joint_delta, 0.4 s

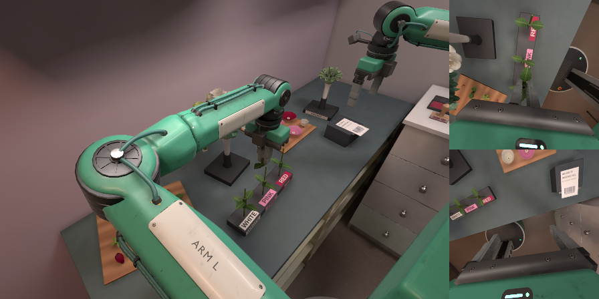R joints 147 65 -123 115 -62 99 -135, 450 -364 335, 0 0 -100, 0 -100 0, 110. L joints 108 15 -95 98 107 -87 4, 516 -30 222, -1 0 -100, -98 -21 1, 10. Torso joints 509. Base. Camera 177 345 687, 62 -43 -65, -59 -80 -3

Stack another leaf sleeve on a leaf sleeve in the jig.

R501500501500501500501500 L480462487468478520509497 B500500500
